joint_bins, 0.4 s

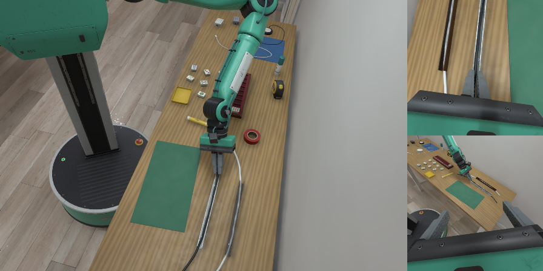R joints 55 40 -28 102 -71 86 -58, 577 -158 1225, -2 85 -53, 94 19 28, 110. L joints 59 75 -99 112 28 -33 -149, 524 400 834, 56 -11 -82, -57 -77 -29, 5. Torso joints 719. Camera 978 116 1695, -56 26 -79, 34 94 8

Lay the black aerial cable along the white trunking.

128 128 128 128 128 128 128 255 120 136 126 127 121 145 132 1 128
